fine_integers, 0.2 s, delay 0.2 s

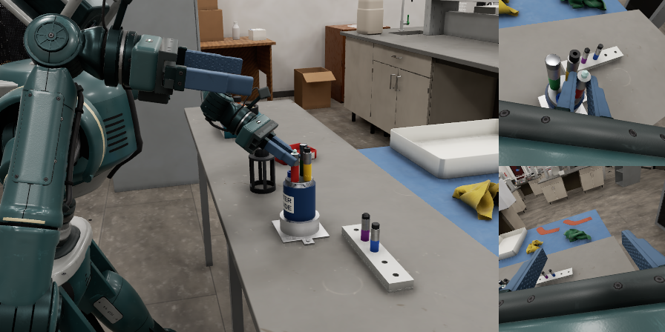R 347 -381 449, 98 4 -20, 3 -100 -3, 110. L 482 47 185, 75 -39 -53, -47 -89 -1, 16. Base. Camera 317 -990 553, 6 94 -34, 100 -8 -4
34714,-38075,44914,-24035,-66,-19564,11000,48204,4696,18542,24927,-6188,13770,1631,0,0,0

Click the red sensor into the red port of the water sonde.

34672,-38102,44911,-24030,-62,-19569,11000,48129,4644,18640,24851,-6206,13744,3133,-1,1,-1
